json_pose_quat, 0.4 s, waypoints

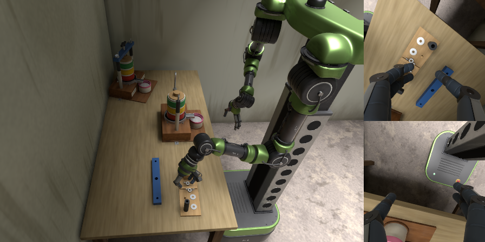R 121 -250 75, 0 0 -100, -38 93 0, 115, tips 0 -67 145, 12 65 147, -12 65 147. L 477 250 166, 0 0 -100, 88 47 -1, 42, tips 0 30 146, 12 -29 147, -12 -29 146. Base. Camera 612 874 1135, -11 -73 -68, -99 10 6
{"right": {"position": [0.121, -0.250, 0.075], "rotation": [0.001, -0.192, 0.981, 0.001], "gripper": 0.115, "thumb": [0.000, -0.067, 0.145], "index": [0.012, 0.065, 0.147], "middle": [-0.012, 0.065, 0.147]}, "left": {"position": [0.477, 0.250, 0.166], "rotation": [0.001, -0.514, -0.858, 0.002], "gripper": 0.042, "thumb": [0.000, 0.030, 0.146], "index": [0.012, -0.029, 0.147], "middle": [-0.012, -0.029, 0.146]}, "base": [0.000, 0.000, 0.000]}

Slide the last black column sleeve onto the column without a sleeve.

{"left": {"position": [0.476, 0.305, 0.139], "rotation": [0.000, -0.481, -0.877, 0.002], "thumb": [0.000, 0.031, 0.146], "index": [0.012, -0.029, 0.146]}}
